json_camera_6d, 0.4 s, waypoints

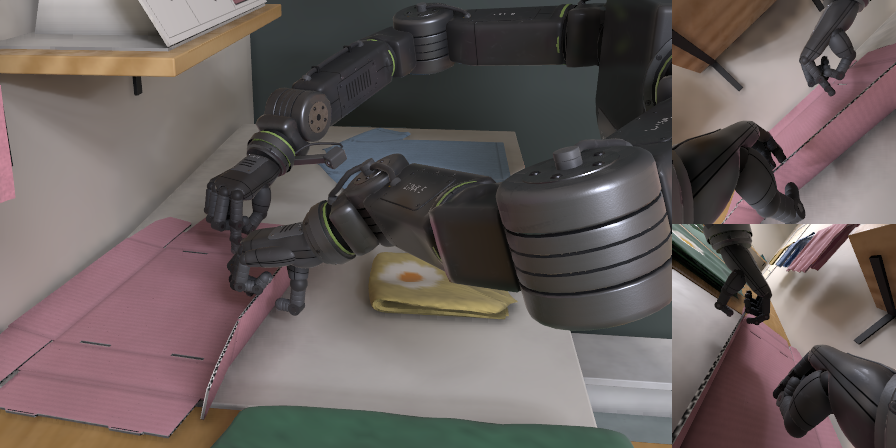R -126 26 974, -19 98 11, -54 -1 -84, 0, tips 18 37 68, 15 39 104, 5 37 62, -8 34 56, -19 32 51. L -86 84 845, -31 85 43, 91 39 -12, 17, tips 13 -14 91, 15 -50 92, 5 -37 62, -8 -34 56, -18 -33 50. Base. Camera 429, -1 -93 -37
{"right": {"position": [-0.126, 0.026, 0.974], "rotation": [0.820, 0.218, -0.529, -0.540, -0.012, -0.842], "gripper": 0.000, "thumb": [0.018, 0.037, 0.068], "index": [0.015, 0.039, 0.104], "middle": [0.005, 0.037, 0.062], "ring": [-0.008, 0.034, 0.056], "little": [-0.019, 0.032, 0.051]}, "left": {"position": [-0.086, 0.084, 0.845], "rotation": [0.272, -0.354, 0.895, 0.911, 0.394, -0.121], "gripper": 0.017, "thumb": [0.013, -0.014, 0.091], "index": [0.015, -0.050, 0.092], "middle": [0.005, -0.037, 0.062], "ring": [-0.008, -0.034, 0.056], "little": [-0.018, -0.033, 0.050]}, "base": [0.000, 0.000, 0.000]}

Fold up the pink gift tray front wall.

{"right": {"position": [-0.075, 0.016, 0.986], "rotation": [0.664, 0.271, -0.697, -0.711, -0.061, -0.701], "gripper": 0.000, "thumb": [0.018, 0.037, 0.068], "index": [0.014, 0.041, 0.105], "middle": [0.005, 0.037, 0.062], "ring": [-0.009, 0.034, 0.056], "little": [-0.019, 0.032, 0.051]}, "left": {"position": [-0.084, 0.083, 0.846], "rotation": [0.265, -0.353, 0.897, 0.928, 0.346, -0.137], "gripper": 0.014, "thumb": [0.013, -0.013, 0.091], "index": [0.016, -0.042, 0.092], "middle": [0.005, -0.037, 0.063], "ring": [-0.008, -0.034, 0.056], "little": [-0.018, -0.033, 0.050]}, "base": [0.000, 0.000, 0.000]}
